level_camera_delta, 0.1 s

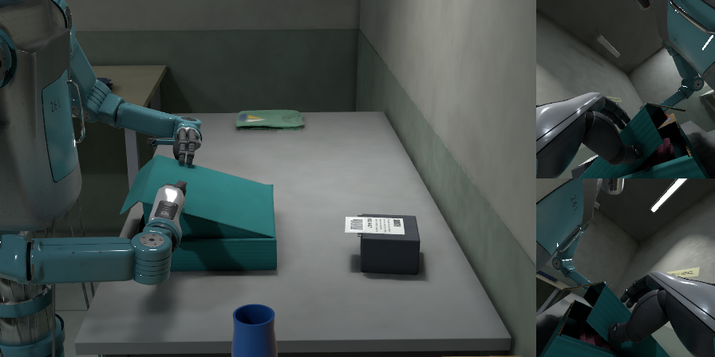R -191 563 1322, -3 53 85, 24 -82 52, 43, tips 15 18 125, 21 76 125, 4 76 126. L -197 564 1588, 0 53 -85, -26 82 51, 43, tips 15 -18 124, 21 -76 125, 4 -76 125. Base. Camera 681, 0 35 94, 100 1 0

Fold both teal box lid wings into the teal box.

R500498494500500500500t500500500i500500500m500501500 L500497506500500500499t502499500i500500500m500499500 B500500500
